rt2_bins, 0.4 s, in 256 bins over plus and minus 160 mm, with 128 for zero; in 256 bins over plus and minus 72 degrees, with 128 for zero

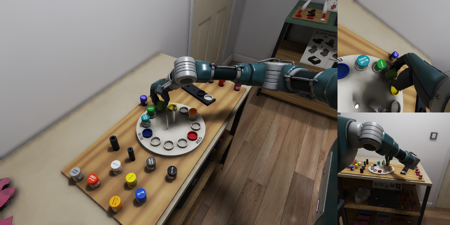R 612 -177 63, 1 0 -100, 99 -13 1, 22, tips 14 27 124, 24 64 126, 6 65 125, -10 42 56, -22 42 51. Base. Camera 233 289 609, 42 -57 -71, -82 -58 -1

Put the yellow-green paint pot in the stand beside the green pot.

0 128 128 128 127 128 128 190 125 106 136 130 142 132 128 138 132 128 128 128 128 128 128 128 128 128
